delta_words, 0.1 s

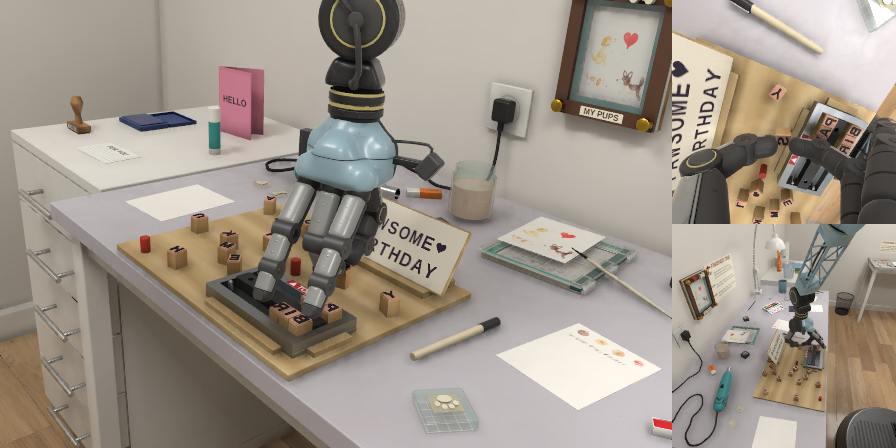R 26 343 708, -2 100 -4, -49 -5 -87, 12, tips 0 -20 158, 30 117 164, 0 16 160, -30 114 165. Base. Camera 399, 2 38 92, 100 -5 0

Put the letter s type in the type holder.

R left 20 up 18 near 12 tipaway 1 cw 8 close 12t500501499i500499501m500497498r500498502 B500500500
